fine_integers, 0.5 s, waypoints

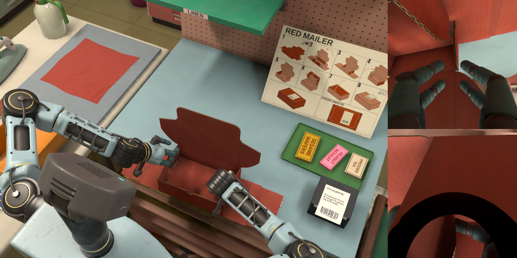R 486 -107 823, 40 3 -92, -6 100 0, 0, tips 19 -6 107, 19 7 107, -19 6 107, -19 -7 107. L 484 116 921, 67 -19 -71, 27 96 0, 23, tips 18 20 131, 19 -20 131, -19 -20 131, -19 20 131. Base. Camera -118 -341 2011, 52 31 -79, 48 -88 -3
48633,-10692,82302,-789,27287,218,0,1852,-585,10690,1857,691,10674,-1857,594,10714,-1857,-707,10724,48394,11624,92135,3296,23462,-1314,2335,1840,1976,13146,1857,-1979,13090,-1857,-1982,13112,-1857,2009,13094,0,0,0

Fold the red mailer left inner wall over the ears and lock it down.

48622,-10675,81517,-894,27204,247,25,1854,446,9961,1857,-785,9477,-1857,-732,9484,-1857,685,9503,47043,14531,94135,3249,23043,-1385,2322,1841,1970,13150,1857,-2036,13082,-1857,-2042,13112,-1857,1926,13073,42,45,2
